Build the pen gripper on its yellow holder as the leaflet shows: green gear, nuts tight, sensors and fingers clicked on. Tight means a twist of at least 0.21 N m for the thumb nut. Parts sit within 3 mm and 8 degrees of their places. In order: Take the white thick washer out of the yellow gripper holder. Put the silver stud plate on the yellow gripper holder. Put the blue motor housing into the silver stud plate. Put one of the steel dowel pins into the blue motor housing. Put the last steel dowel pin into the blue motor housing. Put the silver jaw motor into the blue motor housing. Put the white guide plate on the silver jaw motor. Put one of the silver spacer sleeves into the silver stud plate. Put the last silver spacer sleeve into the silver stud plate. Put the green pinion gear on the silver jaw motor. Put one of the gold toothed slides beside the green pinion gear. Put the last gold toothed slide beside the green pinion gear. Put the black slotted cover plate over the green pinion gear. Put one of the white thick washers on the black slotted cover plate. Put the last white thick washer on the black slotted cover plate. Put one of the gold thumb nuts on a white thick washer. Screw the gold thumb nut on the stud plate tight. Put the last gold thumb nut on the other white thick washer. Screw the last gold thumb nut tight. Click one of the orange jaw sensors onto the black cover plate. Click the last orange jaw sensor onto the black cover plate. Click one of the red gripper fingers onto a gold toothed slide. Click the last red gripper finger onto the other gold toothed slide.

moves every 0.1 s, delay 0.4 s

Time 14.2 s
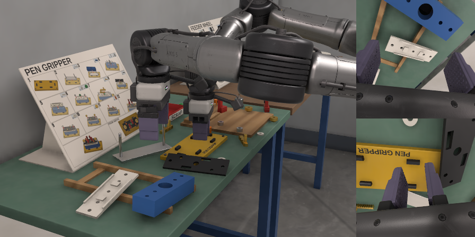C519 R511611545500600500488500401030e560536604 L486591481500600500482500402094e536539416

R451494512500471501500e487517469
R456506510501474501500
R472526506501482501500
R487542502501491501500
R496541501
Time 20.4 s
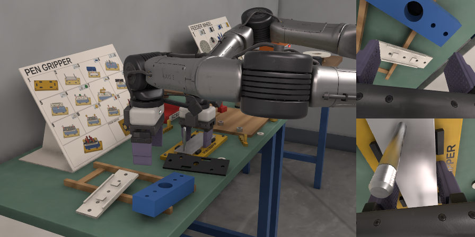C519 R515626562500600499588500452056e565548618 L484597477500600500482500402094e536542415

R500495500 L500501500500497500470
R500486500 L502503500499493500500
R503480507 L504506501499486501500
R510478520e515484518 L506510501498478502500e500498500
R517480533e524484528 L508514501498470502500e500498500
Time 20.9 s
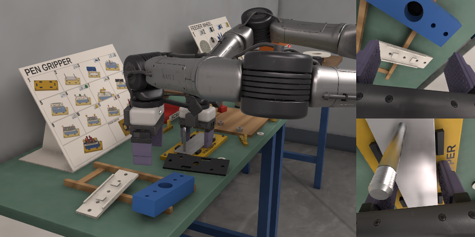C519 R515626562500600499588500452062e565548618 L484597477500600500482500402094e536542415

R522483542e531487534 L510516502497464503500
R524486546 L511518502498460504500
R525486547 L511519502498458504500
R525486547 L510518501498460504500
R525486547e542495530 L509515502498466504500e498501503
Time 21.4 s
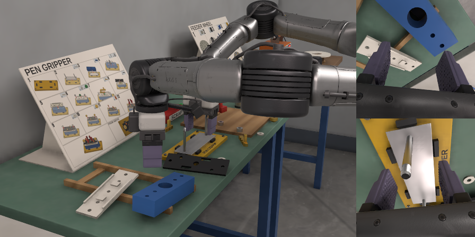C519 R520616571499600499588500452062e575541629 L487602477498600497520497402064e536542415

R525485547 L507511501499474504500e499500502
R525485546501500499500 L504507501500481503500e499500502
R525486547 L503505500500489502500
R524486547 L501502500500495501500
R524486546 L500500500500499500500
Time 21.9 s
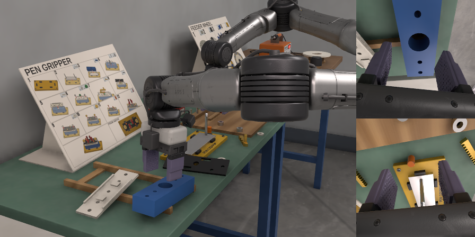C519 R533608596499600499588500452062e597538646 L492611478495599490577498436064e535544415

R523486544
R520488538
R515491529
R509495517
R503498507
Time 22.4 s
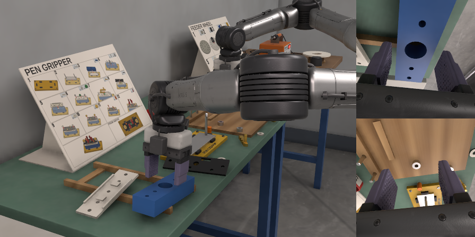C519 R545601618500600500588500452062e617541655 L493613478494599490585500448064e535544415

hold
hold
hold
L500506499501500499500
L500512498502500499500
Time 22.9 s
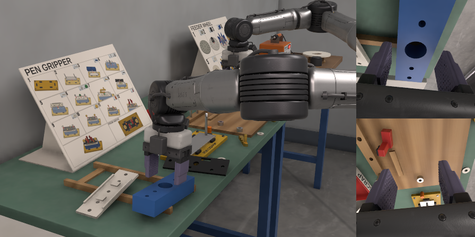C519 R552597631500600500588500452062e629544658 L493613478494599490585500448064e535544415

L499517498
L499518498
L499515499
L500510499
hold
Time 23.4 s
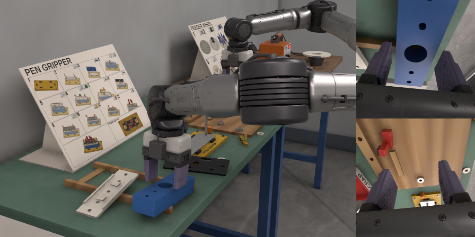C519 R552597631500600500588500452062e628544658 L493616478495599491585500448064e535546415

hold
L500500500500500500485
hold
hold
hold
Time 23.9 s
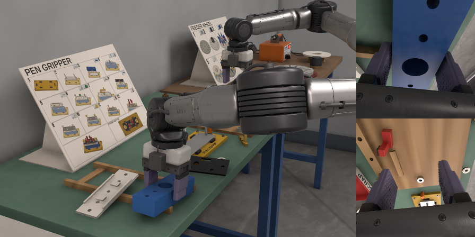C519 R552597631500600500588500452062e628544658 L492621477495599491585500448064e535549415

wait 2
L500498500
L500491500500500500492
L499483500
L499475500
L499472501e502485499
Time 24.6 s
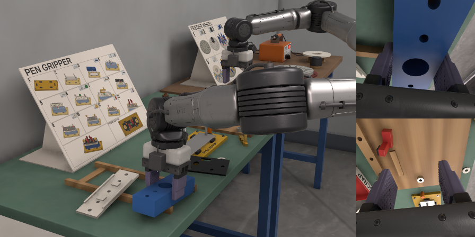C519 R552597630500600500588500452062e628544658 L492621477495599491585500448056e535549415

L500471502e502483500
L501472504e502486500
L502474508e501487503
Re500497500 L503476514501499499500e499488508
L505480526e495489517
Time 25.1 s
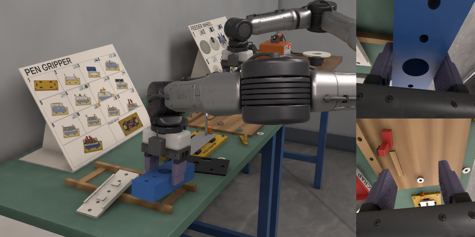C519 R552597630500600500588500452062e628544658 L492610478495599491585500448056e536543414

L508485538e492492525
R500500501 L511491548501499500500e489496534
L513496553502499499500e489498538
L514499554502499499500e490499541
L513499554502499499500e492500542
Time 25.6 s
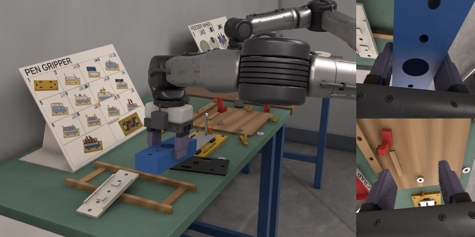C519 R552597630500600500588500452062e628543658 L494599486496600492586499448056e535539417

L513499554e494500543
L513499554502500499500e495503545
L513498555502499499500e498502546
L513499554502499499500e500503547
L513498554502499500500e503502546
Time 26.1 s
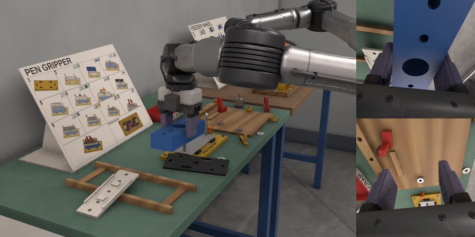C519 R552597631500600500588500452062e628543658 L502598513498600495587499450056e530537438

L513499554502499500500e505505547
L513499553502499499500e508505546
L512500548
L508503534501500500500
L504508519
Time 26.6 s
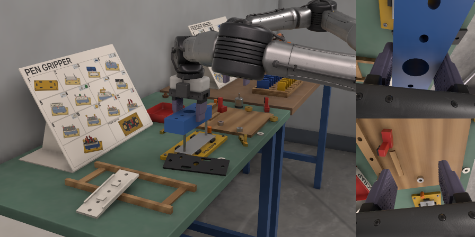C519 R552597631500600500588500452062e628543658 L509598542499600498587500452056e530539462

L501507507
L500503502
hold
hold
hold
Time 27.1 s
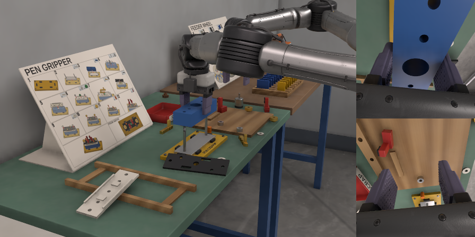C519 R552597631500600500588500452062e628543658 L514600560500600499588499452056e534543481

L500501500
L500503500
L500504500
L500504500
L499504500
L499503500
